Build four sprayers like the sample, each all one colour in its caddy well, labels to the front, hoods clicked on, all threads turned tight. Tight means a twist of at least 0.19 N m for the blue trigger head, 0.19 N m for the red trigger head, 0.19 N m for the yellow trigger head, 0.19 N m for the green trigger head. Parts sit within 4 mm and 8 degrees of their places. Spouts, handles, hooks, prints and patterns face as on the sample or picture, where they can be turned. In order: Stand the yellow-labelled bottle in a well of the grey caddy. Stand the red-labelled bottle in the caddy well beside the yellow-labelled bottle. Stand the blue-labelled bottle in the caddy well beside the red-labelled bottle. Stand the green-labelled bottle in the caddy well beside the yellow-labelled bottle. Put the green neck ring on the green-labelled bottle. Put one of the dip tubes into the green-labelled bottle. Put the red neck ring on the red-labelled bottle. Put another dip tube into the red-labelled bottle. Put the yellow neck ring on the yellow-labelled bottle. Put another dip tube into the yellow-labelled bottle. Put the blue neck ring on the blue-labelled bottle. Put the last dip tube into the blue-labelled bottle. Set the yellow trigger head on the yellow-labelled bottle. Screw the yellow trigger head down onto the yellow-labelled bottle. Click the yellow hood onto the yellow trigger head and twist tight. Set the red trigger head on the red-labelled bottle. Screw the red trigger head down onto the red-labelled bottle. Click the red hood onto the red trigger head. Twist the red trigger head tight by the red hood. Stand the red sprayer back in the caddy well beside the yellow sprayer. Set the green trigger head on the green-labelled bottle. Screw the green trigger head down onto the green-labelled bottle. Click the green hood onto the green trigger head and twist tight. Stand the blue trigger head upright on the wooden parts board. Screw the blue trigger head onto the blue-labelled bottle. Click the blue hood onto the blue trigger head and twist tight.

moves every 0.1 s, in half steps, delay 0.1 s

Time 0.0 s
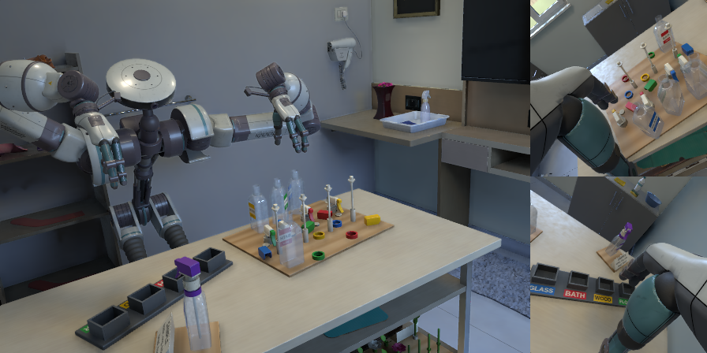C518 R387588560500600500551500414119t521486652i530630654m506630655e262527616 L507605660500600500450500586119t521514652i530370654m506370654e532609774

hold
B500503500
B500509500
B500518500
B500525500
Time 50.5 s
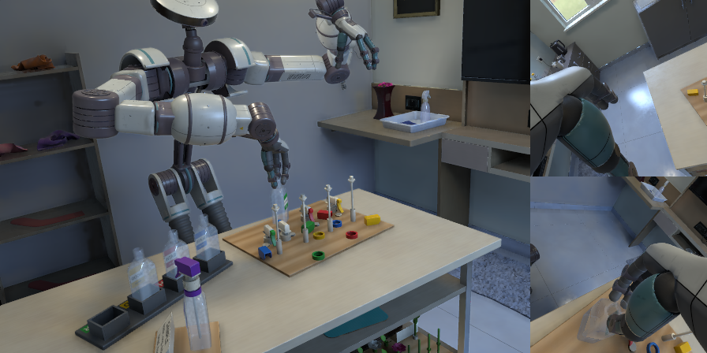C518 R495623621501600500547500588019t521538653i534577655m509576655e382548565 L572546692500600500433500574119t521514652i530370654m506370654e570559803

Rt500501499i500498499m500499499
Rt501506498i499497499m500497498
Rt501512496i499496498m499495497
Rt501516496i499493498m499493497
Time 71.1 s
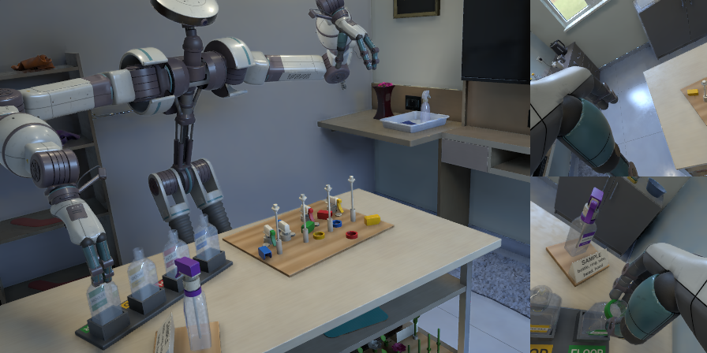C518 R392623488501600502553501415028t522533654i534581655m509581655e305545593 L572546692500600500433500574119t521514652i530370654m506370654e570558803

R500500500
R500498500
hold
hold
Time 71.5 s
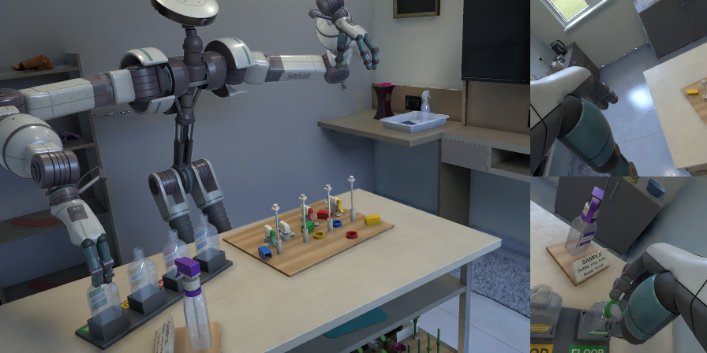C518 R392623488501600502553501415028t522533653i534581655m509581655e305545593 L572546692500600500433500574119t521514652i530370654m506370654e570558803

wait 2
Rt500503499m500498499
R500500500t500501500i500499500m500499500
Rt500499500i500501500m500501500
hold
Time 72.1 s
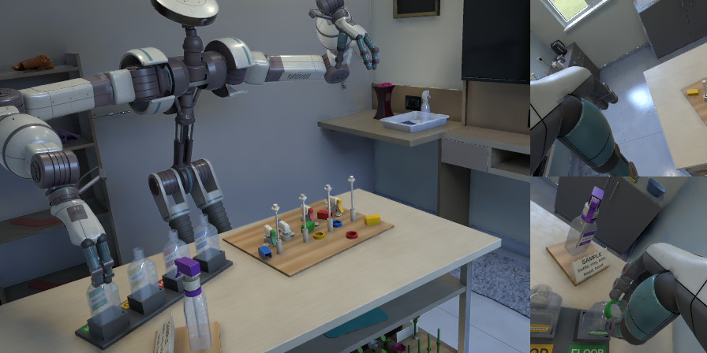C518 R392623488501600502553501415028t522532653i534580655m509580654e305545593 L572546692500600500433500574119t521514652i530370654m506370654e570558803

R500500500500498500500i500502500m500501500
R500496500t500499500m500502500
R500478500t500496500i500504500m500504500
R500458502t500494500i500507500m500507500
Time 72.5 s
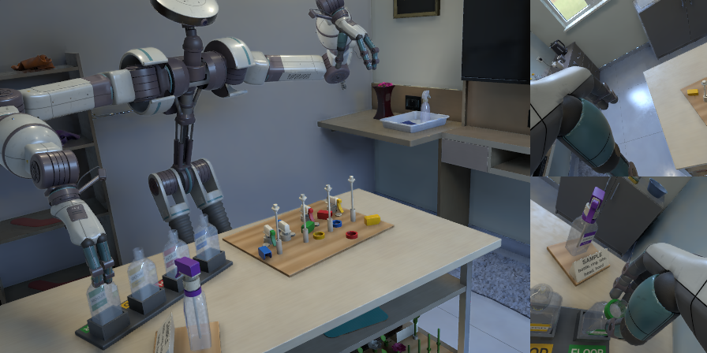C518 R392623488501600502554501416031t521531654i534582655m509582655e305545593 L572546692500600500433500574119t521514652i530370654m506370654e570558803

R504448504t500496500
R512456510t500499500
R531472525500496500500
R553490539500492500500
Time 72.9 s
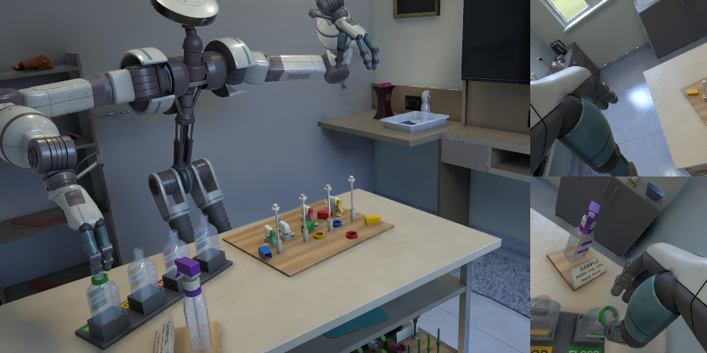C518 R393614489501600502554501416043t521526654i534589655m509589655e304544594 L572546692500600500433500574119t521514652i530370654m506370654e570558803

R577498556500488500500
R592498568500486500500
R600500577500486500500
R604500579500486500500
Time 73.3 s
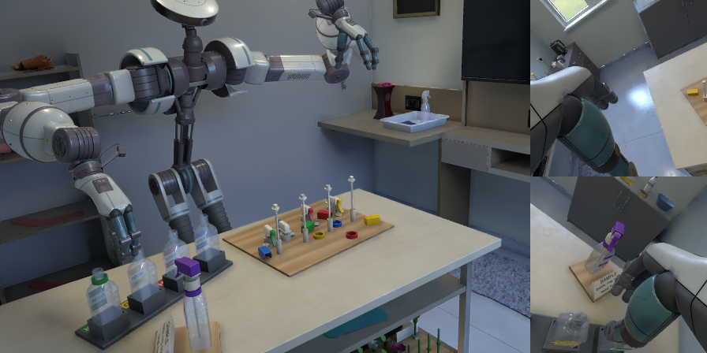C518 R408612500501600501560500420043t521527654i534589655m509589655e305544593 L572546692500600500433500574119t521514652i530370654m506370654e570558803

R606498579502484500500e531494475
R606500579502484500500e535490473
R606500579500486498500e543488469
R606502581500486498500e549494467
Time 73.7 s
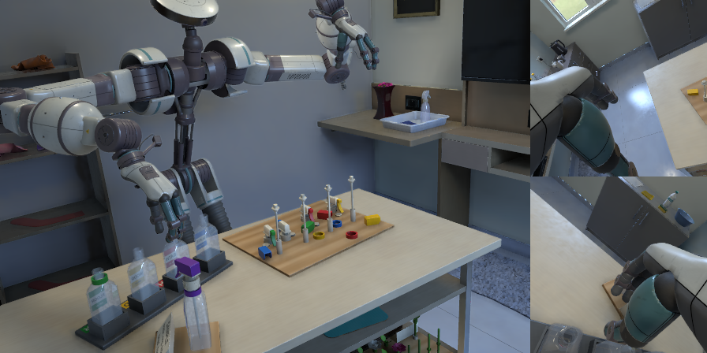C518 R430612517500600501568501427043t521527654i534589655m509589655e312543588 L572546692500600500433500574119t522514652i530370654m506370654e570558803

R606502581502484498500e553494465
R606500581502484500500
R604500579500486500500
R606498579500486498500
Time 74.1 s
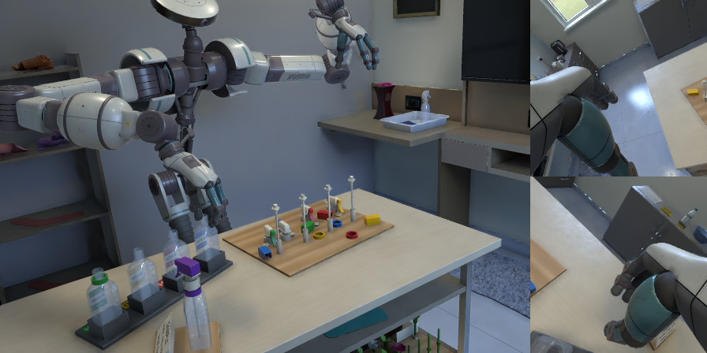C518 R452612533500600502576501435043t521527654i534589655m509589655e323541581 L572546692500600500433500574119t521514652i530370654m506370654e570559802

R604502579500484500500
R604502579500484500500e585492464
R606500581500484498500e591490466
R606500581500486498500e593492470
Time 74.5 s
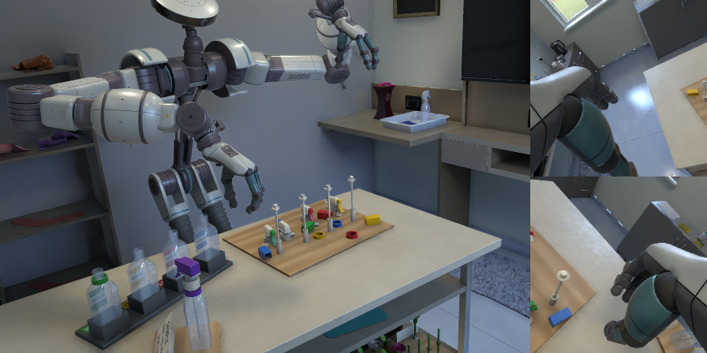C518 R474612550500600501582501443043t521527654i534589655m509589655e339541573 L572546692500600500433500574119t521514652i530370654m506370654e570559802

R604502581500486500500e599498472
R604500579500484498500e603496477
R604506579500484500500e605500481
R606502579500486498500e608500485
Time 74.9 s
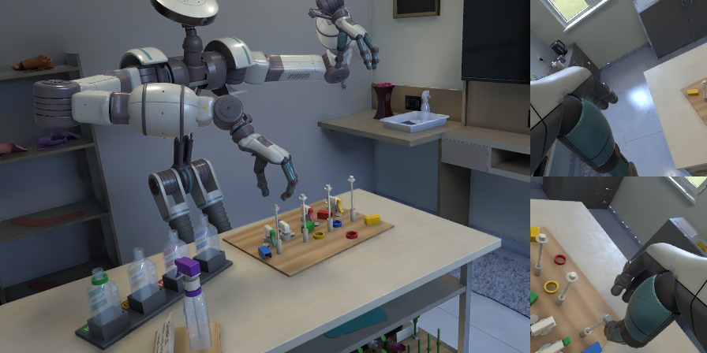C518 R496613567500600501588501452043t521527654i534589655m509589655e360539567 L572546692500600500433500574119t521514652i530370654m506370654e570558803

R606500581500486498500e610500491
R600510579500486500500e610506495
R596500570498486498500e602502501
R582506564500488498500e590504504
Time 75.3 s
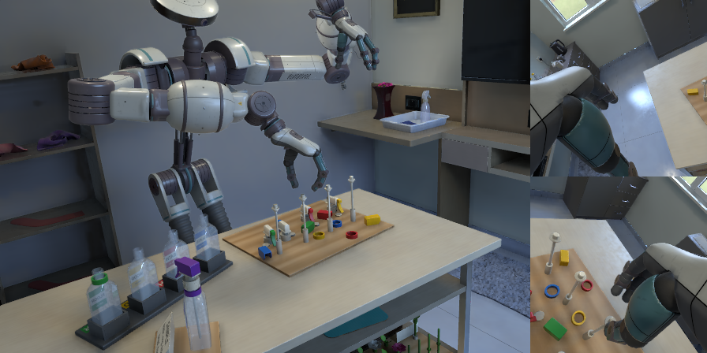C518 R518613583500600501592501462043t521527654i534589655m509589655e383540565 L572546692500600500433500574119t521514652i530370654m506370654e570558803

R565506550500490498500e570504506
R545504535500494498500
R522504519
hold
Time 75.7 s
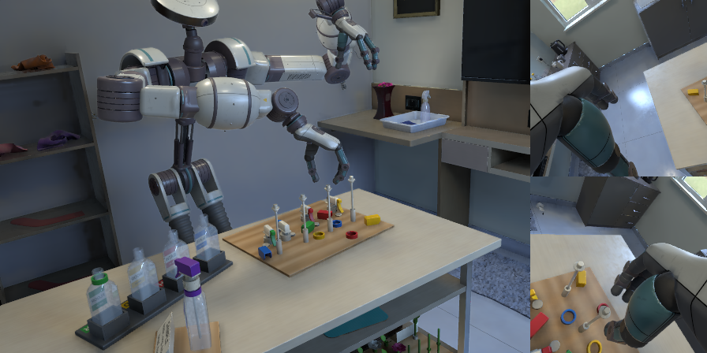C518 R532615594500600501595500469043t521527654i534589655m509589655e399540566 L572546692500600500433500574119t521514652i530370654m506370654e570559803

hold
R498500498500498500500
hold
hold
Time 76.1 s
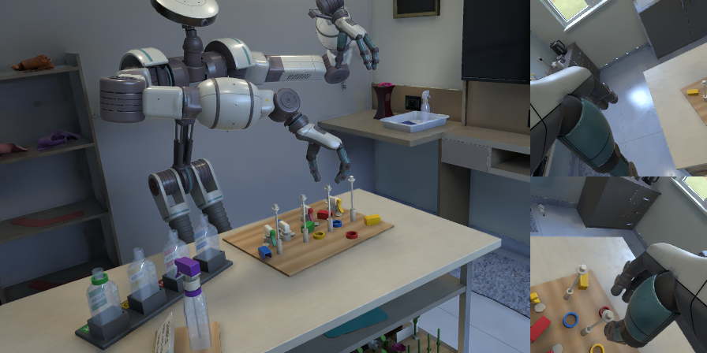C518 R533614595500600501595500469043t521527654i534589655m509589655e400541566 L572546692500600500433500574119t521514652i530370654m506370654e570559803

R498516502t500504500i500497500m500498500
R496530502t500507500i500494500m500494500
R496536502
R498530500t500506500i500494500m500494500
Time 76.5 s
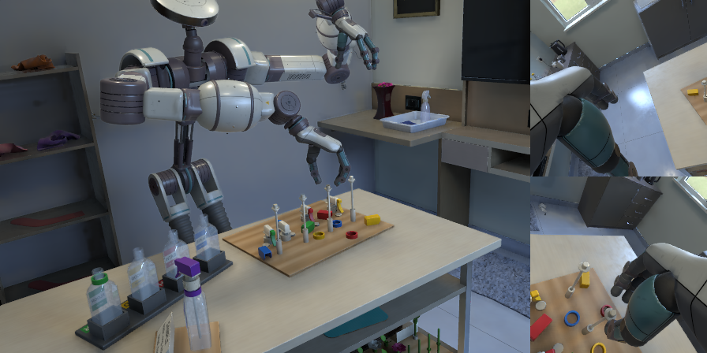C518 R533618595500600501595500470036t521530654i534586655m509587655e400542566 L572546692500600500433500574119t521514652i530370654m506370654e570559803

R500522502t500505500i500494500m500494500
R500514502t500505500i500494500m500494500
Rt500505500i500494500m500494500
Rt500505500i500494500m500494500
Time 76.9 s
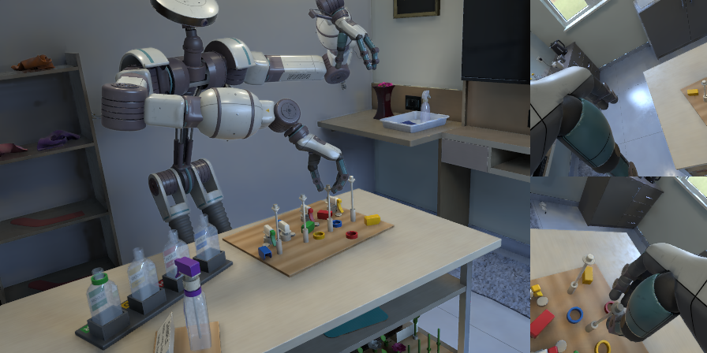C518 R533622595500600501595500469022t522537654i534579655m509579655e400545566 L572546692500600500433500574119t521514652i530370654m506370654e570559803

Rt500505500i499494500m500494500
Rt500500499m500500499
Rt500505498i499498499m499498498
Rt500509497i500498498m499497498
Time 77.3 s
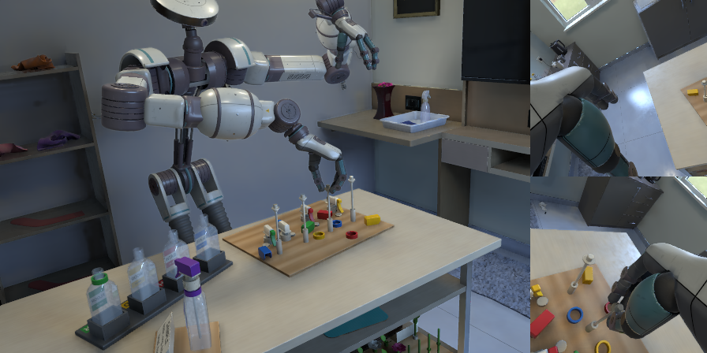C518 R532622595500600501595500469015t522539654i534573655m510574655e400545566 L572546692500600500433500574119t521514652i530370654m506370654e570559803

Rt500507499i500499499m500498500
hold
R500496500t500504499i499497499
R500476500m500497499e500480500
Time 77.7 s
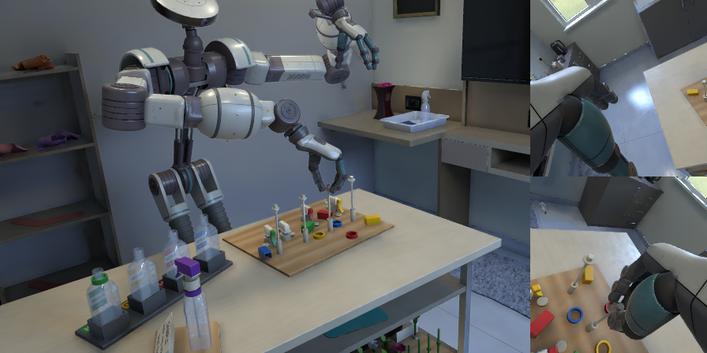C518 R533623595500600501595500469014t521541653i534575655m509575655e400545566 L572546692500600500433500574119t521514652i530370654m506370654e570559803

R500450500e496466500
R500418500t501505499e494454502
R500400500e492448502
R496394498t501506499e488446502
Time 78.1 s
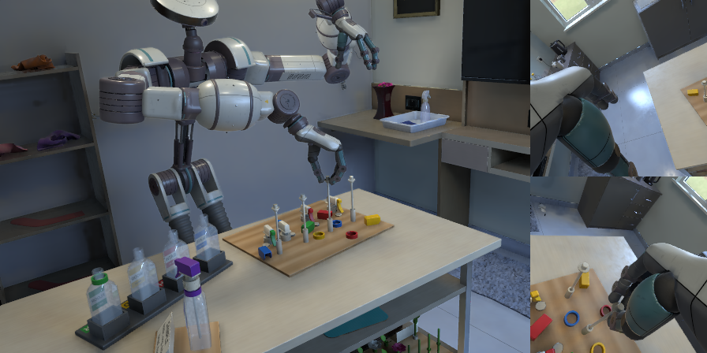C518 R533613595501600501595500470014t521540653i534574654m509574655e399540566 L572546692500600500433500574119t521514652i530370654m506370654e570558803

R488404492e482450502
R467410473502498500500
R443420455502494500500t500505499
R420436438500492500500
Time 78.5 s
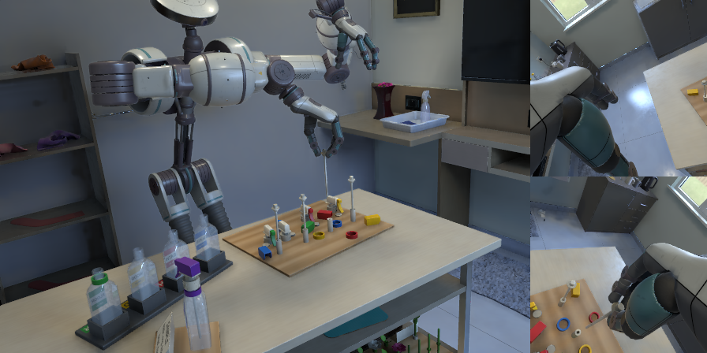C518 R530592593501600501595499470014t522540654i534574654m509574655e394529567 L572546692500600500433500574119t521514652i530370654m506370654e570558803

R406448428500490502500e394486501
R398462423500488502500t500506498m499497498e388496505
R398468421500488500500e388508509
R398480421502490500500e394516513
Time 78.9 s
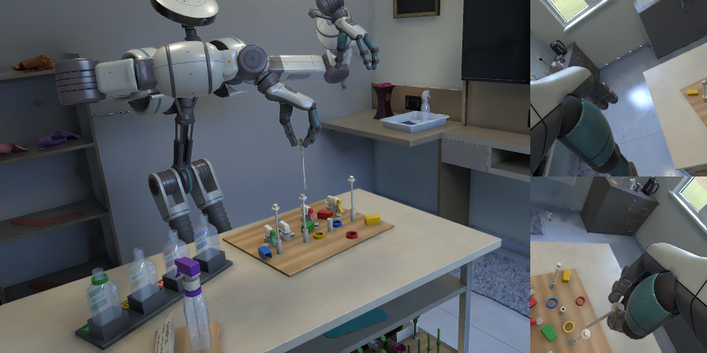C518 R511580579501600501597499477014t521540654i534574654m509574655e372527567 L572546692500600500433500574119t521514652i530370654m506370654e570558803

R396482419502490502500e395512519
R396486417500488502500e405516522
R394490419500488502500e411518524
R394498421500490502500e415520526
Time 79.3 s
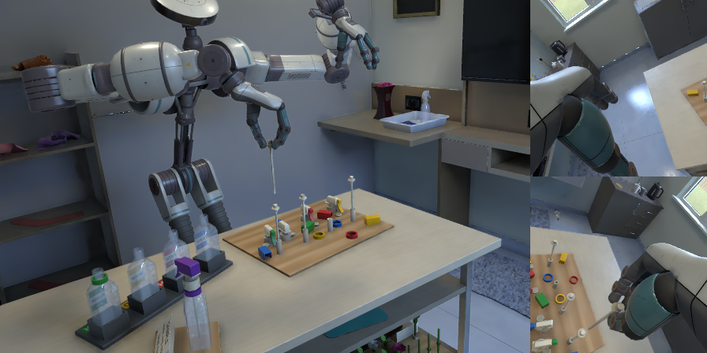C518 R490576563501600501599499485013t521541653i534574654m508574654e350530570 L572545692500600500433500574119t521514652i530370654m506370654e570558803

R396494419500490500500e425518526
R396498419500490502500e433514526
R396502419502488502500
R398496419500488500500
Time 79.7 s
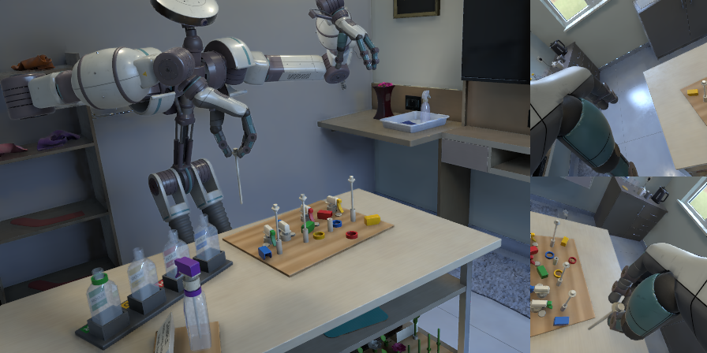C518 R467576546501600501600499493013t521541653i534574654m508574654e333534576 L572546692500600500433500574119t521514652i530370654m506370654e570559803

R396504419500490502500
R396504419500490502500
R396504419500488502500e470504517
R396506419500488502500e478500513
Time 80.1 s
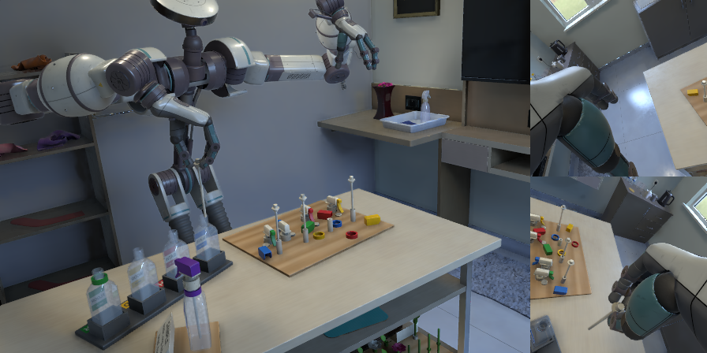C518 R445576529502600501600498501013t521541653i534574654m508574654e323538581 L572546692500600500433500574119t521514652i530370654m506370654e570558803

R396506419500490502500e484502510
R396512421500490502500e490504506
R396514421500490502500
R398510419500488500500
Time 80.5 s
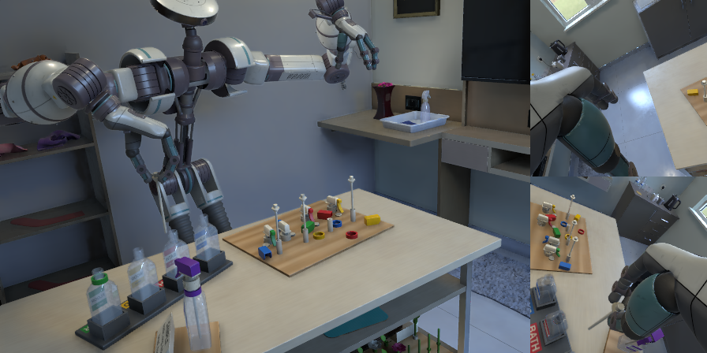C518 R423577512502600501600498509013t521541653i534574654m508574654e319538583 L572546692500600500433500574119t521514652i530370654m506370654e570558803

R400512421500488502500
R406516428498490502500
R418514436498492502500e522496487
R437514450500494504500e524494489
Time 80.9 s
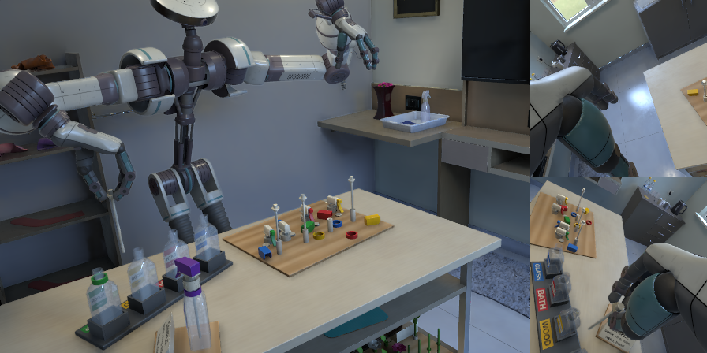C518 R402580496503600501598497517013t521541653i534574654m508574654e321540582 L572546692500600500433500574119t521514652i530370654m506370654e570558803

R459508465500496504500e524494487
R478506483
hold
R500500500
